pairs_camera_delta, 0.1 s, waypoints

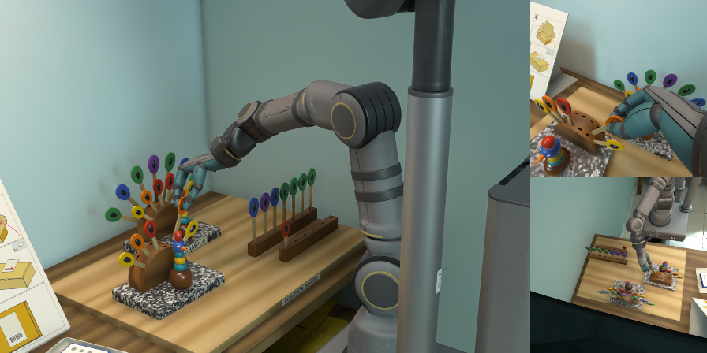R -158 52 1422, -29 96 -6, -78 -20 59, 3, tips 12 32 105, 18 48 105, 3 47 103. Base. Camera 717, -2 -94 -35

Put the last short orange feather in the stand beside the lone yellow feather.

position x=+2 y=+4 z=-4 rotation rx=+0.1 ry=-1.8 rz=+1.9 grip=-3 thumb thumb_x=-1 thumb_y=+10 thumb_z=-3 index index_x=+0 index_y=-4 index_z=-1 middle middle_x=+1 middle_y=-5 middle_z=-2 | base forward=+0 left=+0 turn_left=+0.0
